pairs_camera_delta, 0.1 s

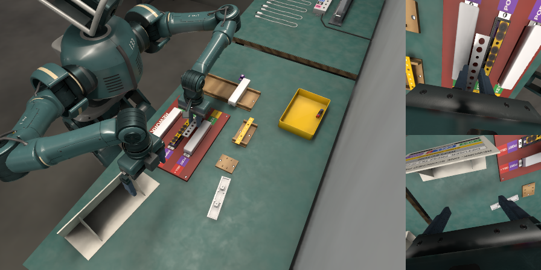R -149 107 787, 1 61 79, 56 -66 50, 110. L -30 -50 1116, 1 61 80, -87 -39 30, 24. Base. Camera 1682, -1 -61 -79

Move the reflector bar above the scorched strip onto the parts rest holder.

L: position x=+0 y=-1 z=+0 rotation rx=-0.1 ry=+0.0 rz=+0.0 grip=-5
